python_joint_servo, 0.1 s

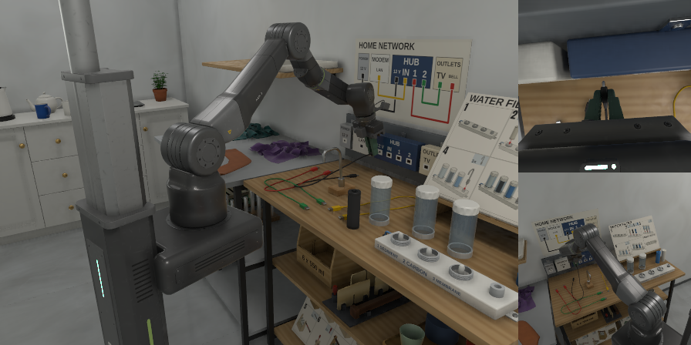R joints -2 64 50 -7 49 23, 807 -60 909, 30 -9 -95, -29 -96 0, 11. Torso joints 494. Base. Camera -503 -806 1344, 66 68 -33, 71 -71 -3
arm.servo_j([-0.036, 1.117, 0.876, -0.131, 0.850, 0.401])
arm.gripper.move(0.011)
torso.move(0.494)
base.move(0.000, 0.000, 0.000)

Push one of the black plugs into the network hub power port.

arm.servo_j([-0.030, 1.141, 0.820, -0.123, 0.883, 0.388])
arm.gripper.move(0.000)
